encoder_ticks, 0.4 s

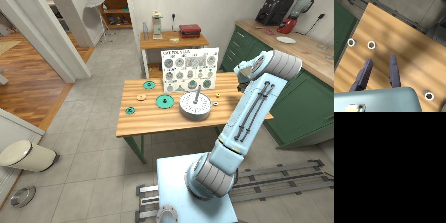R joints 43 45 13 83 -70 84 -76, 462 -416 958, -42 -39 -82, -68 74 0, 40. Torso joints 512. Base. Camera 13 175 1491, 60 -7 -80, -12 -99 0
2534,2564,2191,2993,1251,2999,1178,40,512,0,0,2048

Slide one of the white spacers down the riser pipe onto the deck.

2558,2687,2152,2809,1267,3076,1147,40,511,0,0,2048
